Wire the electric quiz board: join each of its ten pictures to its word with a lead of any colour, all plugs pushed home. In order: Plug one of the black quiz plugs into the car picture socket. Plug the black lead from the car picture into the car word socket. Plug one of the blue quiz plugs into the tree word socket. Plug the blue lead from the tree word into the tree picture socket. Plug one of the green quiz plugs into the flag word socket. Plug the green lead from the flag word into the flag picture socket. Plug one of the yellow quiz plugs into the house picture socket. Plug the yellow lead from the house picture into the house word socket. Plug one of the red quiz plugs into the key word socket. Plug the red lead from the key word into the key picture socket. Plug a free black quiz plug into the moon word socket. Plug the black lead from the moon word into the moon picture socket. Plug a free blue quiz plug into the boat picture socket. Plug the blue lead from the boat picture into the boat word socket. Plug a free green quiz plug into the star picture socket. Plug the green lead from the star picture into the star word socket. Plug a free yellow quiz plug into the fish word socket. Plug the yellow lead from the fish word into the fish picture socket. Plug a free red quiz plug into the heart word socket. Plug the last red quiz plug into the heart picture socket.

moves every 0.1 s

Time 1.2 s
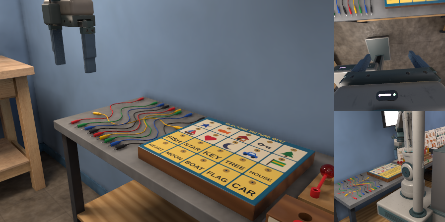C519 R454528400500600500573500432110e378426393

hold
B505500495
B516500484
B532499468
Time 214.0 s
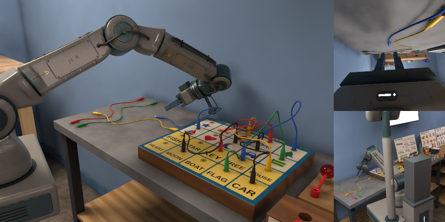C519 R501587507426557536456500410024e468517459

hold
hold
R496504502
R492508504500501500500
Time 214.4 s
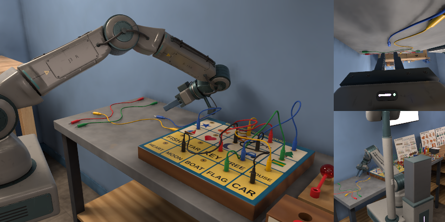C519 R499588507426557536456500410024e468517460

R487513506
R485517507500502500500
R487518506
R493515503500501500500
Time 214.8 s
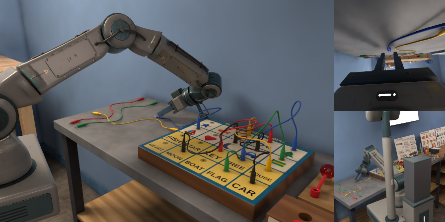C519 R494595509427557537454500411024e465516462

R498511500
R500507500
R500504500
hold
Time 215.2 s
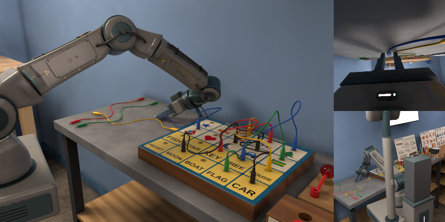C519 R494597509427557538454500411024e466517462

hold
R500501500500500500476
hold
hold
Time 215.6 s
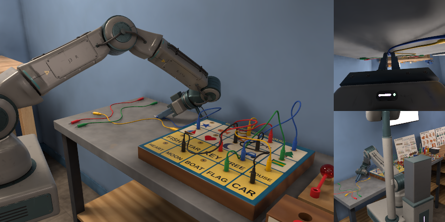C519 R494597509427557538454500411010e466517462

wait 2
R500497500500500499500
R500492500
R501481498498498496500
R503471494496495493500
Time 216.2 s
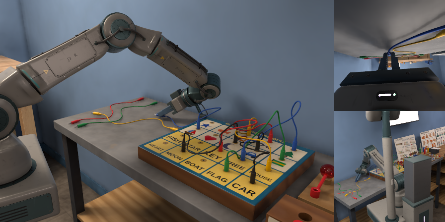C519 R494594509428559536455500411010e464514462

R505461488495492490500
R506457482494490488500
R508454477494489486500e479471496
R509453474495489486500e479473495
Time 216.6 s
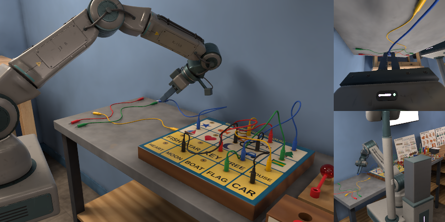C519 R497576502436573523467500406010e457502460

R509455473495489486500
R510458471495489485500
R510466467496489485500
R512476462497489485500
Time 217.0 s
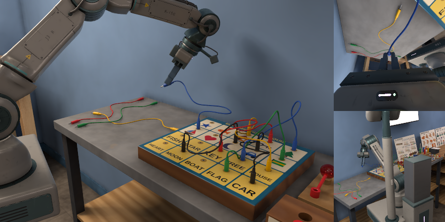C519 R501558490451587509483500402010e449491456

R514487457498489485500
R515493453498489485500
R514497452498490484500
R514498451499490484500
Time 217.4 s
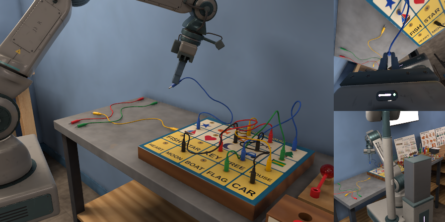C519 R508554471470596501498500400010e442482449

R514498452500489484500
R515498451500489484500e481482480
R514498450501489484500
R514498451502489485500
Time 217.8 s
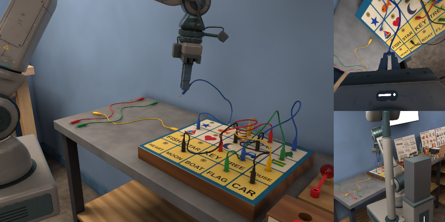C519 R515554450493600499515500401010e434474439

R514498450502490485500
R514498451503490484500
R513500452504489484500
R512502453504489485500
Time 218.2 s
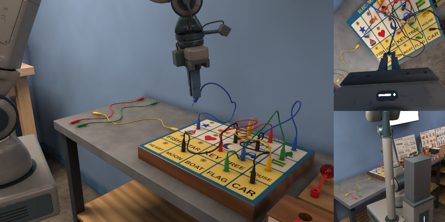C519 R521553429515599505530501405010e428468427

R510512461505490485500
R507522470505490485500
R504530478506489485500
R502535485507489486500
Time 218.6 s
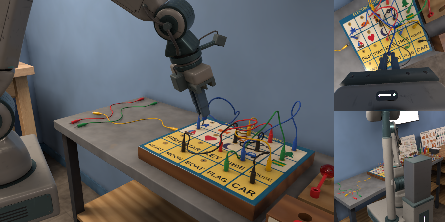C519 R525561416533593517545500411010e427467419

R500535489507490487500
R499531493506491488500
R499525496505493491500
R499521498503495494500
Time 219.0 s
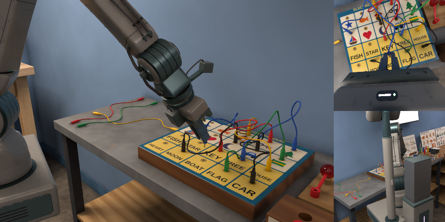C519 R525575412545584530555500417010e433468412

R500516500502497497500
R500510501
R500504501
hold
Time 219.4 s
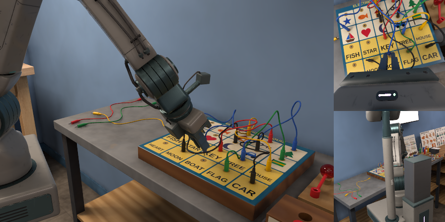C519 R524579412546582533558500418010e436470411

R500500500
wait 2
R499502499
R499505499
R499506499
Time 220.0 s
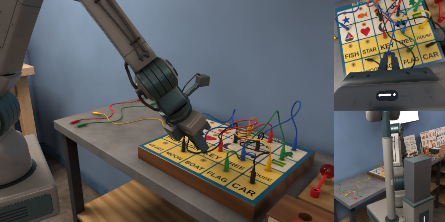C519 R524581411546583533557500418010e437470410

R499506499
R499506500
R500505500
R500503500
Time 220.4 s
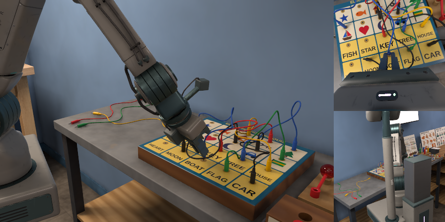C519 R524583411546582533558500418010e438471410

hold
hold
R500505500500500500500
R500508500
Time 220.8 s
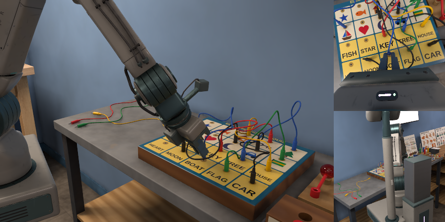C519 R524584411547582533558500418010e438471410

R500511500
R500511500
R500510500
hold
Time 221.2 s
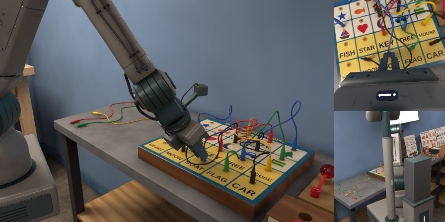C519 R524586411547582533558500418010e440472409

R500502500
R500500500
R500499500
hold
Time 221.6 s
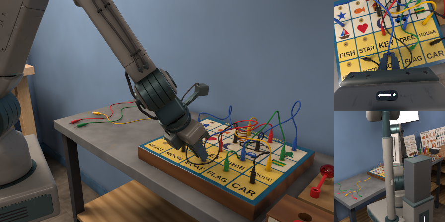C519 R524586411546582533558500418010e440472410

hold
R500499500500500500510
R500499500500500500506
hold
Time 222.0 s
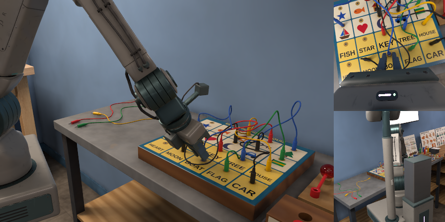C519 R524585411546582533558500418016e440472410

hold
R498497499
R495492497
R490483494499500501500
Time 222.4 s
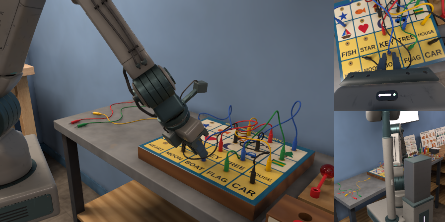C519 R523583410546583533558500418016e438471410

R486475491498500502500
R487466491497500504500
R491460494496500507500
R496456497495500508500
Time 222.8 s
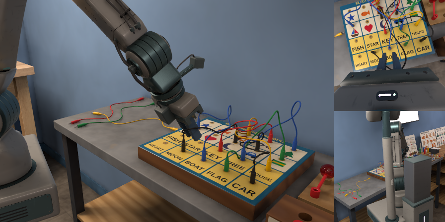C519 R518568407540587529558500418016e427466411

R498454498495500508500
R499457498495500507500
R499464498496500506500
R499476498497500504500
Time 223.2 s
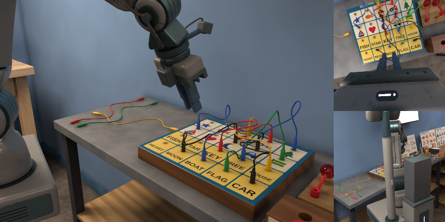C519 R518551407532592523558500418016e419464412

R500489500
R500498501500500501500
hold
R500501500
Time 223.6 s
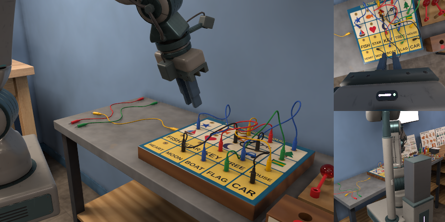C519 R518550407531592522558500418016e418464412

hold
hold
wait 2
R495501506498500502508
R488501512497500504500
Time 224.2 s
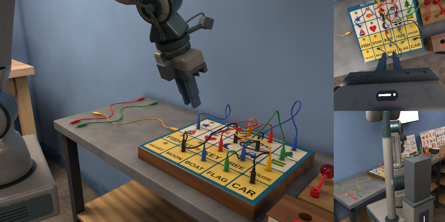C519 R516550408529593521558500418024e418464412

R477501523495499508500
R469501531493498511500
R464501536491498512500
R461502538490499513500
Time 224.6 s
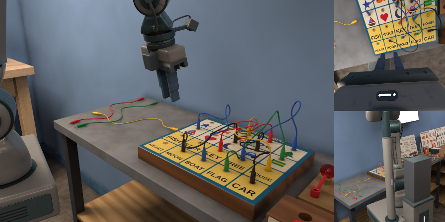C519 R503551421515598511559500420024e412462413

R461502539490498514500
R462503539490498514500
R462507538490498514500
R462511538490498514500
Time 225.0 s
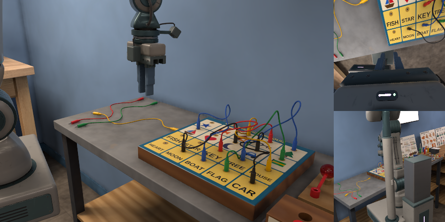C519 R486553437496600496562499421024e409462415

R463516538490498514500
R465519537490499514500
R465520536491499514500
R465521536491498513500e516507530
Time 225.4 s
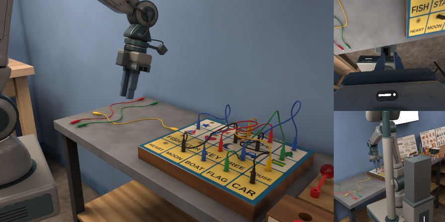C519 R470561453477595481563500423024e415464423

R465521537490498513500
R465521538490498513500
R465521537490499514500
R465520536490499513500
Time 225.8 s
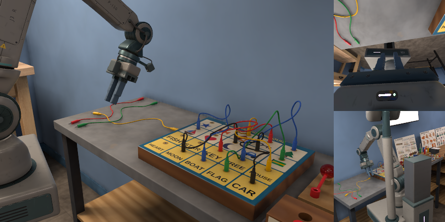C519 R455570468460585465565500424024e422469438

R465520537490498513500
R465521537490498513500
R466522536490499513500
R468521534490499513500
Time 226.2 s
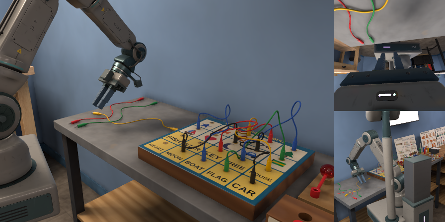C519 R440579483447570452567500426024e428479456

R472521530491499511500
R477520525492499509500
R483516518495499507500
R490510511
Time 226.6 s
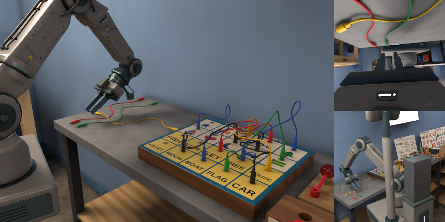C519 R430586492441558444569500427024e432491469

R495505504500500501500
hold
hold
hold
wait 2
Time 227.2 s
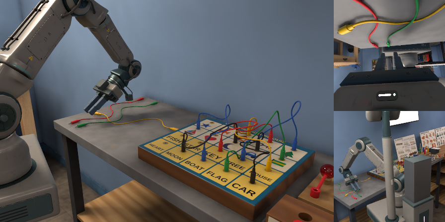C519 R430587493441558444569500427024e432492471

R497504498
R494508495500499500500
R489513492
R487517490500498500500
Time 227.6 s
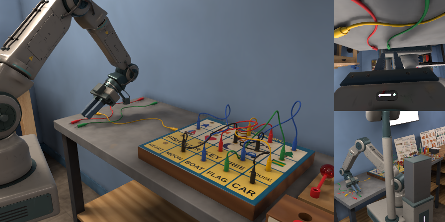C519 R426591490441558443569500428024e432492471

R490517492
R495515496
R499511498
R500507499
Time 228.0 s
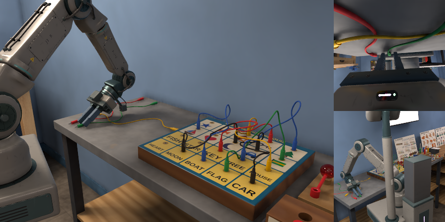C519 R424597488442558443570500429024e432494473

R500504500500500500500
hold
hold
R500501500500500500476
hold
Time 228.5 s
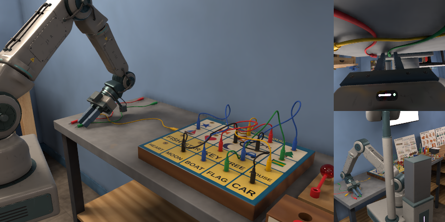C519 R424597488442557442570500429024e432495473

hold
hold
R499499501
R499495501501500500500
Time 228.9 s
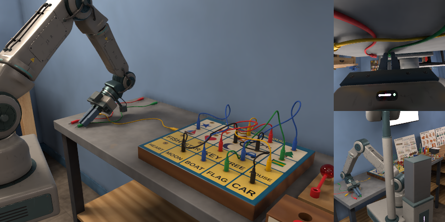C519 R425597488442557442570500429010e432494473

R501487498502501498500
R506479493504504496500
R514474486506507493500
R523474478507509491500
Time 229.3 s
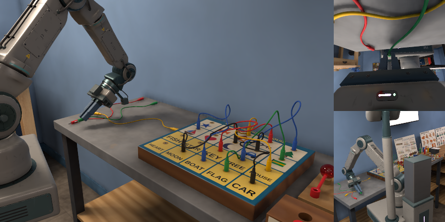C519 R427590486442564449566500425010e430486466

R530475472508510490500
R534476468508511489500
R535476466507511488500
R535476466507511487500
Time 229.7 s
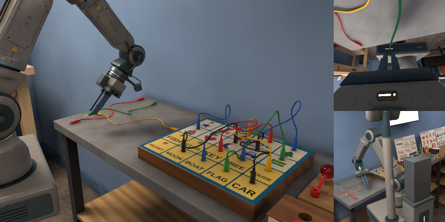C519 R441579474447578466554500416010e426474447

R535477466506511487500
R534477466506511487500
R535478468505511487500
R536479472505511486500
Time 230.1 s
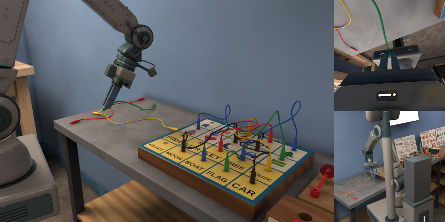C519 R456569460458589483539500408010e420466431

R539484481504511486500
R542489492504511486500
R545494502503511486500
R546496508503511485500
